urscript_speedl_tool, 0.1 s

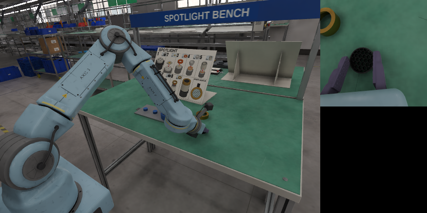R 153 439 610, 61 64 48, 62 0 -78, 46. Base. Camera 457, -4 46 89, 100 8 0

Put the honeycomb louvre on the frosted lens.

speedl(in_tool([0.035, -0.004, -0.033, 0.00, 0.00, 0.00]), a=5)
rq_move(113)
set_base([0.000, 0.000, 0.00])
